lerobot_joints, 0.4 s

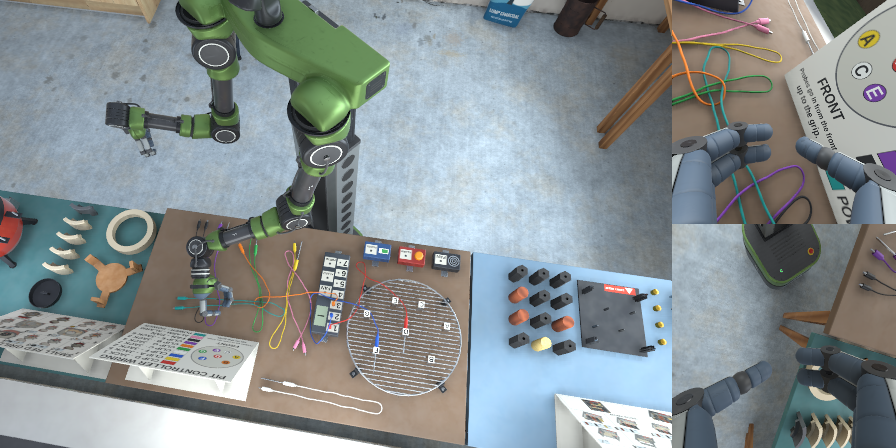R joints 36 3 111 -30 -112 -112, 362 -455 1018, 2 25 -97, 46 86 23, 23, tips 0 -20 130, 12 20 131, -12 19 130. L joints -28 10 69 -73 -73 -127, 536 196 924, 5 72 -69, 91 24 32, 22, tips 0 20 130, 12 -19 131, -12 -19 131. Torso joints 778. Base. Camera 471 706 2389, -27 -30 -91, -74 68 0
{"right_j1.pos": 36.0, "right_j2.pos": 3.0, "right_j3.pos": 110.6, "right_j4.pos": -29.6, "right_j5.pos": -111.9, "right_j6.pos": -112.3, "right_grip.pos": 18, "right_thumb_x.pos": 0.0, "right_thumb_y.pos": -20.4, "right_thumb_z.pos": 129.6, "right_index_x.pos": 11.5, "right_index_y.pos": 19.5, "right_index_z.pos": 130.7, "right_middle_x.pos": -11.5, "right_middle_y.pos": 19.5, "right_middle_z.pos": 130.4, "left_j1.pos": -27.8, "left_j2.pos": 9.9, "left_j3.pos": 69.0, "left_j4.pos": -73.3, "left_j5.pos": -73.5, "left_j6.pos": -126.6, "left_grip.pos": 18, "left_thumb_x.pos": 0.0, "left_thumb_y.pos": 20.0, "left_thumb_z.pos": 129.7, "left_index_x.pos": 11.5, "left_index_y.pos": -19.3, "left_index_z.pos": 130.5, "left_middle_x.pos": -11.5, "left_middle_y.pos": -19.4, "left_middle_z.pos": 130.8, "t1.pos": 778.2, "forward.pos": 0.0, "left.pos": 0.0, "turn_left.pos": 0.0}

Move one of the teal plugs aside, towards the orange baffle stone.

{"right_j1.pos": 36.0, "right_j2.pos": 3.1, "right_j3.pos": 110.6, "right_j4.pos": -29.6, "right_j5.pos": -111.8, "right_j6.pos": -112.3, "right_grip.pos": 18, "right_thumb_x.pos": 0.0, "right_thumb_y.pos": -20.3, "right_thumb_z.pos": 129.7, "right_index_x.pos": 11.5, "right_index_y.pos": 19.9, "right_index_z.pos": 130.5, "right_middle_x.pos": -11.5, "right_middle_y.pos": 19.3, "right_middle_z.pos": 130.3, "left_j1.pos": -27.8, "left_j2.pos": 10.0, "left_j3.pos": 68.9, "left_j4.pos": -73.3, "left_j5.pos": -73.5, "left_j6.pos": -126.6, "left_grip.pos": 18, "left_thumb_x.pos": 0.0, "left_thumb_y.pos": 19.9, "left_thumb_z.pos": 129.8, "left_index_x.pos": 11.5, "left_index_y.pos": -19.8, "left_index_z.pos": 130.7, "left_middle_x.pos": -11.5, "left_middle_y.pos": -19.9, "left_middle_z.pos": 130.4, "t1.pos": 778.2, "forward.pos": 0.6, "left.pos": 0.4, "turn_left.pos": 0.0}
